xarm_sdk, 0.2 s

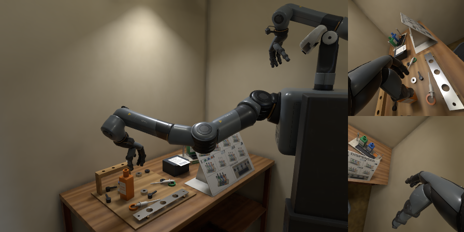R 387 116 641, -7 -39 -92, 89 39 -23, 96, tips 17 -13 122, 29 106 123, 6 107 125, -18 107 121. L -80 715 207, 0 -1 -100, -97 24 0, 39, tips 17 -19 123, 26 -74 124, 6 -75 125, -13 -40 67. Base. Camera -967 267 653, 93 29 -23, 29 -96 -1
right.set_servo_cartesian([386.8, 116.3, 640.6, -165.8, 18.9, 118.3])
right.set_gripper_position(850)
right.move_thumb(16.8, -12.8, 121.9)
right.move_index(29.1, 106.0, 123.5)
right.move_middle(5.6, 107.0, 124.6)
right.move_ring(-18.0, 106.8, 121.1)
left.set_servo_cartesian([-80.5, 715.3, 206.8, -180.0, -0.5, -104.1])
left.set_gripper_position(343)
left.move_thumb(16.6, -19.3, 123.0)
left.move_index(26.0, -74.3, 124.2)
left.move_middle(5.6, -74.8, 124.5)
left.move_ring(-13.1, -40.4, 66.6)
base.move(0.0, 0.0, 0.0)

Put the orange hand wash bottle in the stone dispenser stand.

right.set_servo_cartesian([386.9, 116.7, 640.6, -165.9, 18.9, 118.3])
right.move_thumb(16.8, -12.7, 121.9)
right.move_index(29.1, 105.9, 123.5)
left.set_servo_cartesian([-60.4, 748.7, 202.9, -179.9, -1.0, -96.4])
left.move_thumb(16.7, -19.1, 123.0)
left.move_index(25.9, -74.4, 124.2)
left.move_middle(5.6, -74.9, 124.5)
left.move_ring(-13.3, -40.3, 65.8)
